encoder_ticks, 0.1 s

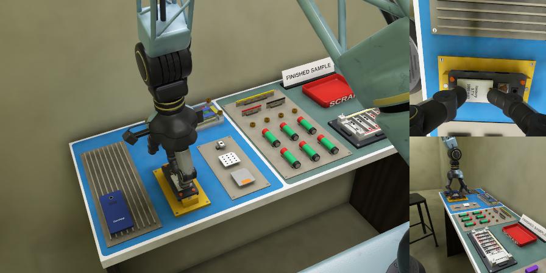R joints -18 39 -7 120 11 22 2, 606 117 62, 1 0 -100, 100 0 1, 26, tips 0 -26 176, 30 105 172, 0 23 178, -30 105 172. Torso joints 549. Base. Camera -24 287 670, 73 -28 -62, -40 -91 -7
1845,2487,1971,3410,2174,2296,2072,26,0,-26,176,30,105,172,0,23,178,-30,105,172,549,0,0,2048

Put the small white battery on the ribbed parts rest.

1844,2481,1969,3412,2173,2300,2073,11,0,-22,174,30,111,167,0,15,175,-30,111,167,549,0,0,2048
